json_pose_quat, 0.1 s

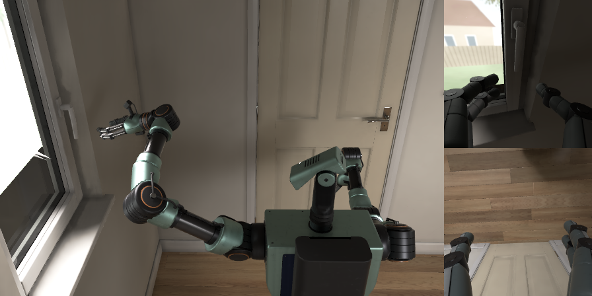R 656 -237 887, 0 0 -100, 0 100 0, 126, tips 0 -75 146, 12 74 147, -12 74 147. L 367 690 1405, 24 94 -26, 97 -25 1, 53, tips 0 35 145, 12 -36 146, -12 -34 147. Camera -890 226 2039, 87 5 -49, 4 -100 -3
{"right": {"position": [0.656, -0.237, 0.887], "rotation": [0.001, 0.000, -1.000, 0.001], "gripper": 0.126, "thumb": [0.000, -0.075, 0.146], "index": [0.012, 0.074, 0.147], "middle": [-0.012, 0.074, 0.147]}, "left": {"position": [0.367, 0.690, 1.405], "rotation": [0.372, -0.625, -0.488, -0.482], "gripper": 0.053, "thumb": [0.000, 0.035, 0.145], "index": [0.012, -0.036, 0.146], "middle": [-0.012, -0.034, 0.147]}}

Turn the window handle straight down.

{"right": {"position": [0.657, -0.237, 0.887]}, "left": {"position": [0.362, 0.654, 1.411], "rotation": [0.371, -0.627, -0.489, -0.480], "gripper": 0.060, "thumb": [0.000, 0.039, 0.145], "index": [0.012, -0.038, 0.146], "middle": [-0.012, -0.039, 0.147]}}
